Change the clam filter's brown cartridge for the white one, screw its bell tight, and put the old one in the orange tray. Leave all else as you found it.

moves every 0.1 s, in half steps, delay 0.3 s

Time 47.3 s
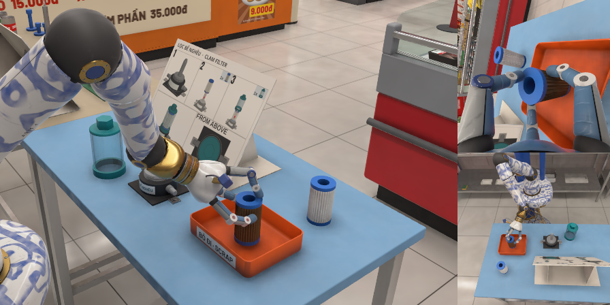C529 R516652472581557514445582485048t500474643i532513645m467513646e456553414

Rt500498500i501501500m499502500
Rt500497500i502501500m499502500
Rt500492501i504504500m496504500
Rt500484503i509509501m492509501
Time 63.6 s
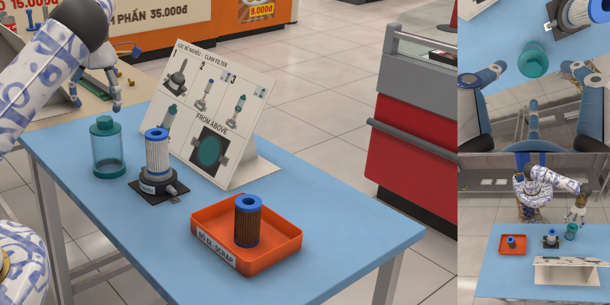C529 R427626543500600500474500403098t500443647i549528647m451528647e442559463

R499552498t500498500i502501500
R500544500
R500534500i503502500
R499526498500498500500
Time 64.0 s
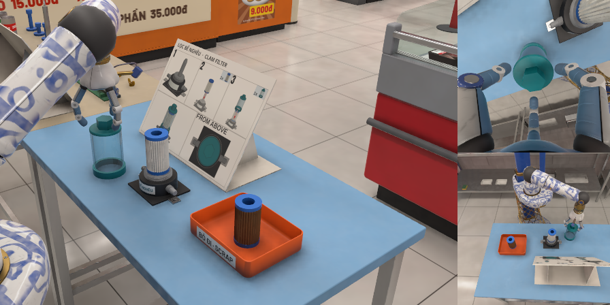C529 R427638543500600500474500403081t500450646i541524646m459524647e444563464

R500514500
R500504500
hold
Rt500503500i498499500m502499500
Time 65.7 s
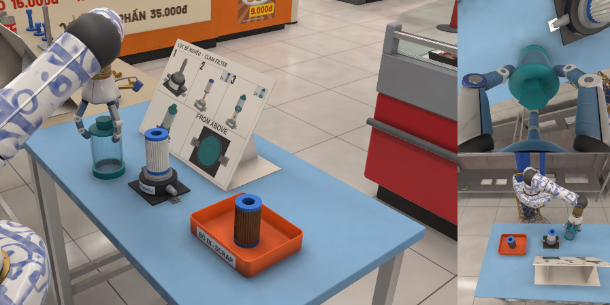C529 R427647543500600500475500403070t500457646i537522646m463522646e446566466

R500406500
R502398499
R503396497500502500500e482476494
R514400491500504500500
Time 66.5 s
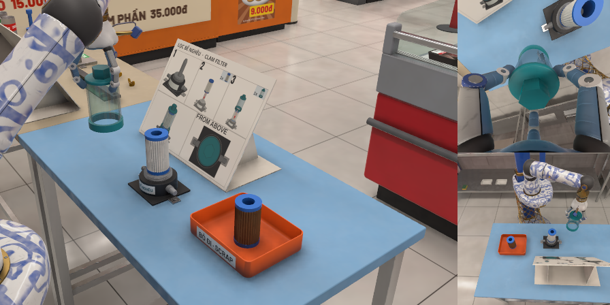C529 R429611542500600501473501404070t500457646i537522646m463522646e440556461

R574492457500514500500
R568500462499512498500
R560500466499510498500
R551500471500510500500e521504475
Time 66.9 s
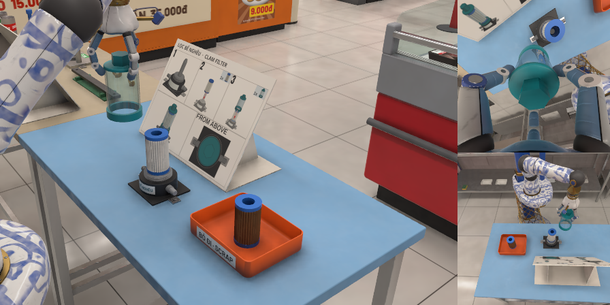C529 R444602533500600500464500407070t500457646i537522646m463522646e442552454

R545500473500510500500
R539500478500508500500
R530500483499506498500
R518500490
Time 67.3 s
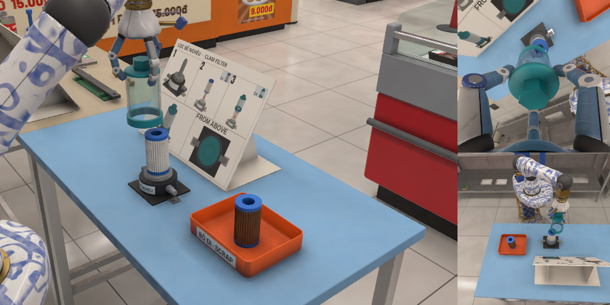C529 R456603526500600500457500410070t500457646i537522646m463522646e446551447

hold
hold
hold
R499516498500498500500
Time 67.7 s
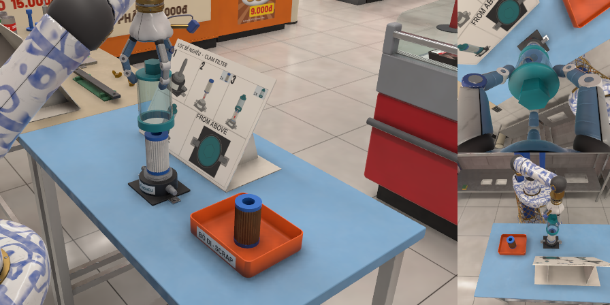C529 R462603523500600500453500412070t500457646i537522646m463522646e448551444

R499538498500494500500
R500552500500488500500
R500558500501480502500
R500560500501478502500
R500558500500478500500
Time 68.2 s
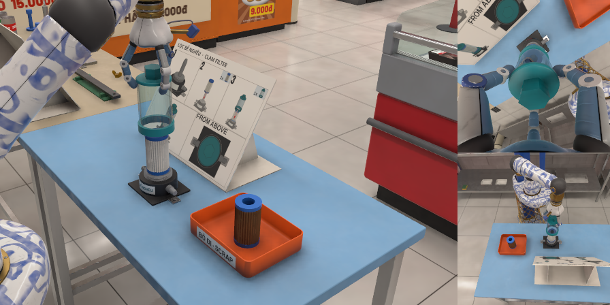C529 R462606523500600500454500411070t500457646i537522646m463522646e449552443

R499552498500480500500
R499546498500482500500
R500542500500484500500
R500536500500488500500
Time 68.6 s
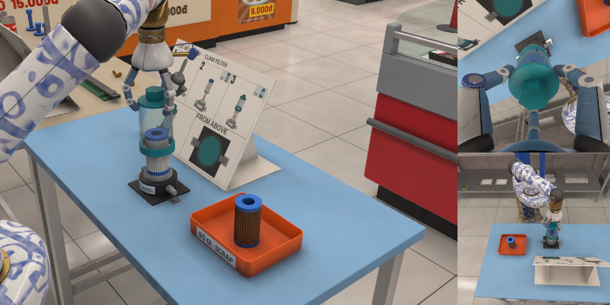C529 R462620523500600500470500405070t500457646i537522646m463522646e453556443

R500530500
R502526499e512514498
R500520500
R499516498
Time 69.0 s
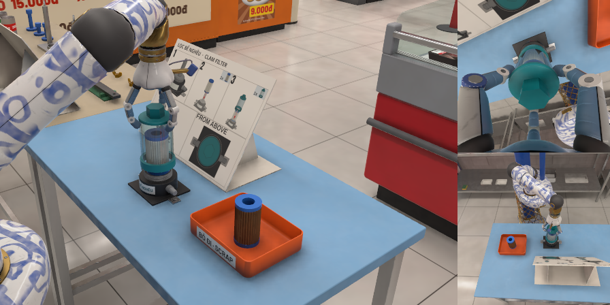C529 R462630523500600499481499402070t500457646i537522646m463522646e456559443

hold
R502506499
R502506499500500500500
hold
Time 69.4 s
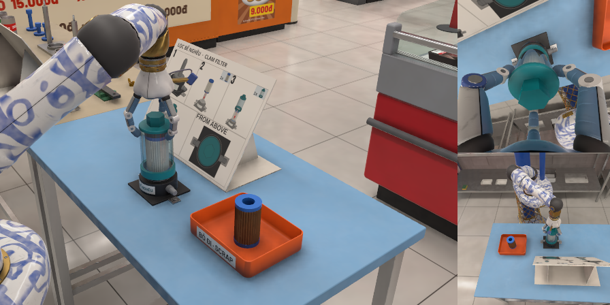C529 R461635524500600500482500402070t500457646i537522646m463521646e457561443

R502506499500508500500
R502506499500544500500
R502506499500584500500
R502506499500602500500
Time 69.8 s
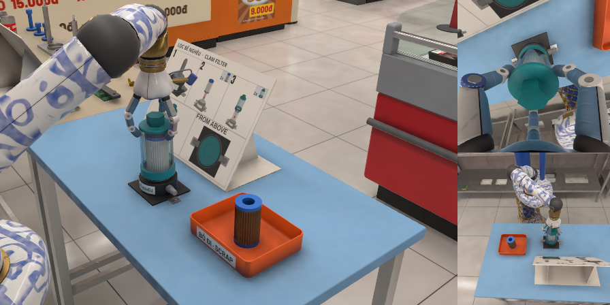C529 R462635523500600500481500402070t500456646i537521646m463521646e457561443

R502506499500606500500i469481488m532480487
R502506499498606501500e479484509
R502504499498606501500
R502504499500606500500
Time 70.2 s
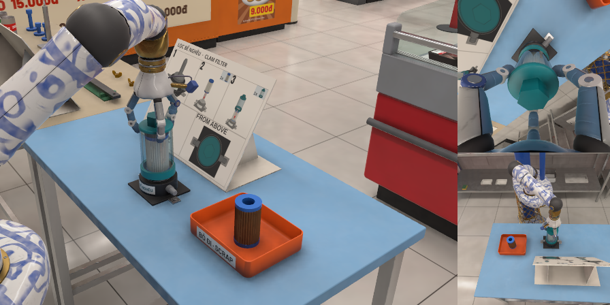C529 R461635523500600501427501431070t500456646i537521645m462521646e454557443

R502506499500606500500
R502504499500606500500e480486511
R502504499500606500500
R502504499500606500500
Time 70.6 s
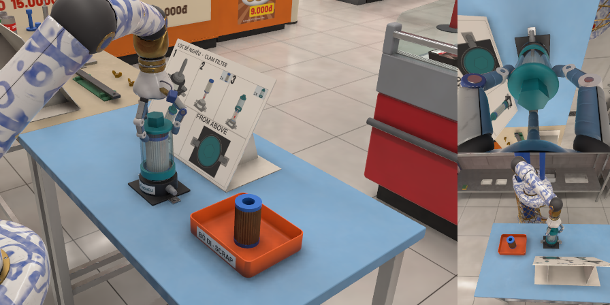C529 R461635524500600501400500504070t500456646i537521645m462521646e449553445

R500504497500606500500
R502504499500606500500
R502504499500606500500
R500504497500606500500
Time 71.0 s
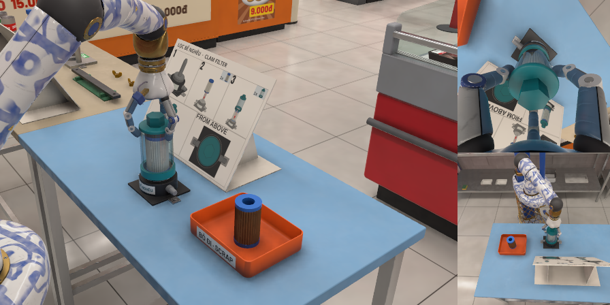C529 R461635524500600500434500575070t500456646i537522645m462521646e443549448

R500504497500606500500
R500504497500608500500i469479488e484494508
R500504497500606500500
R500504497500606500500
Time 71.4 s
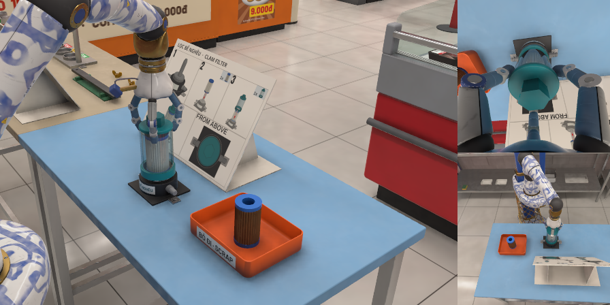C529 R462635524500600500508500600070t500457646i537522646m462521646e438546450

R499504498500606500500
R499504498500606500500
R500504500500606500500
R500504500500604500500
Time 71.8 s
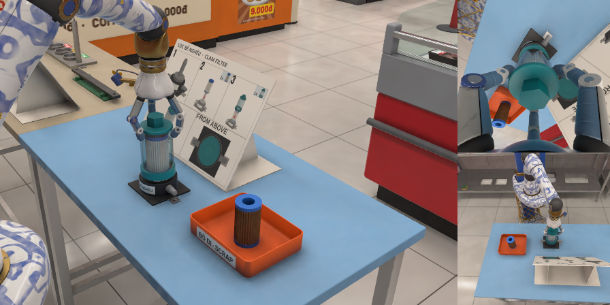C529 R462635524500600500577500563070t500457646i538521646m463522646e433545453

R500504500500606500500
R500504500500606500500e485496510
R500504500500606500500
R500504500500608500500
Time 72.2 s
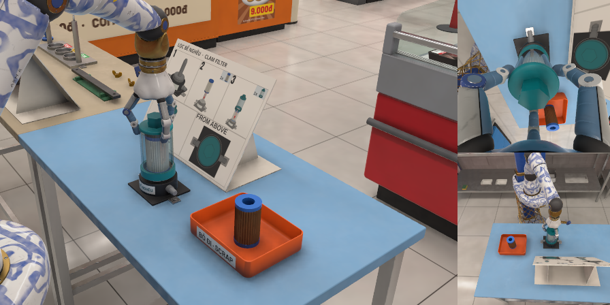C529 R462636523500600500599500489070t500456646i538521646m463521646e429544455

R500504500499606498500
R500504500500606500500
R500504500502604499500
R500504500500606500500
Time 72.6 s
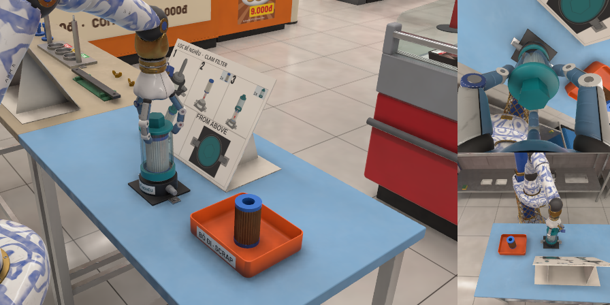C529 R462636523500600500569500427070t500456646i538521646m463521646e425543458

R500504500500600500500i468481487m531479487e489504509
R500504500500562500500
R502504499500520500500
hold
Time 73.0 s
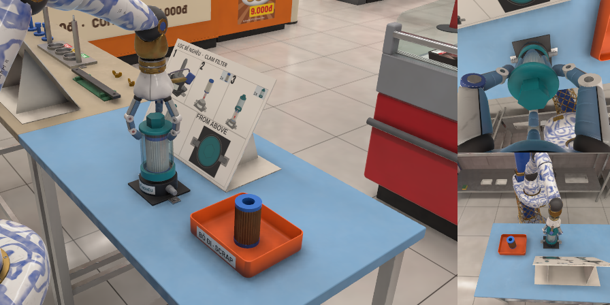C529 R462636523500600500486500401070t500456646i537521646m463521646e420543460

hold
Rt500514498i483490496m517489496
Rt500501500i500500501m501500500
Rt500499500i501500500m499500500
Rt500499500i501501500m499501500
Rt500499500i502501500m499501500
Rt500498500i502501500m499501500
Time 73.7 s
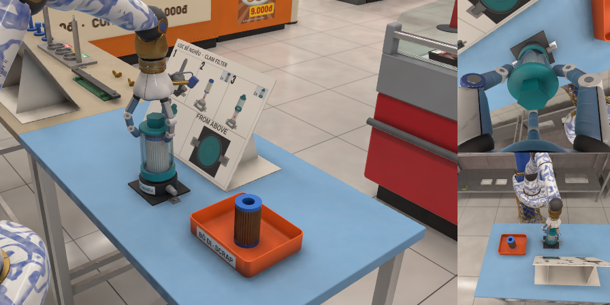C529 R462636523500600500469500405073t500454646i538522646m461521646e420543461

Rt500497500i503502500m498502500
Ri502501500
Rt500499500i502501500m498501500
Ri502501500m499501500
R498500501500478500500
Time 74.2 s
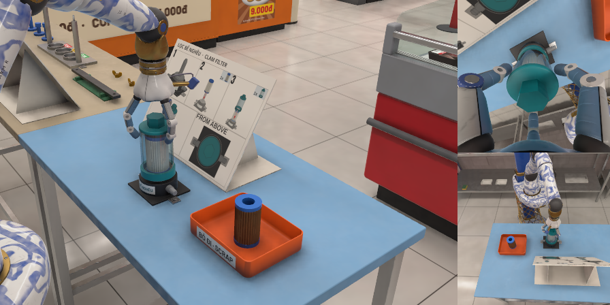C529 R462637523500600500469500405080t500451646i541523646m458523646e420543461

R500500500500434500500t500500501
R500498500500404500500
R500498500500396500500
R500498500500396500500
R502500499500396500500
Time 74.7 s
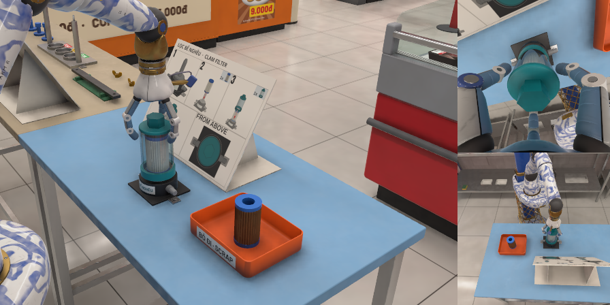C529 R462637523500600500492500400082t500451646i542524646m458524646e421543460

R502500499500396500500
R500500500500396500500
R498498501500396500500e524504488
R500498500498396501500
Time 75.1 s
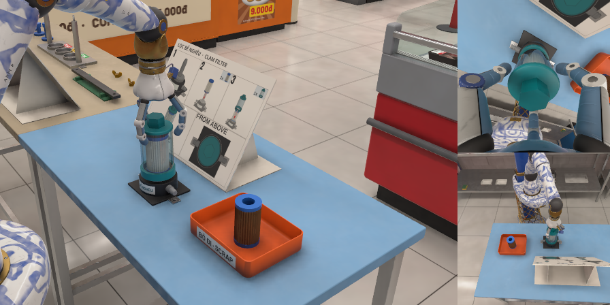C529 R462636523500600500566500425082t500451647i542524646m458524646e424543458

R502500499498396501500
R500500500500396500500
R500500500500398500500
R500498500500398500500
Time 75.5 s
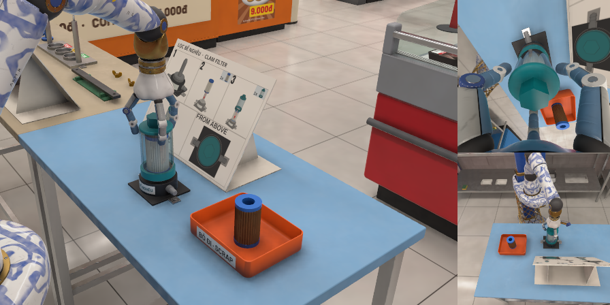C529 R462636523500600500600500495082t500451647i542524646m458524646e429544455

R500498500500396500500e525506487
R500500500498396501500
R502500499498396501500
R500500500500396500500
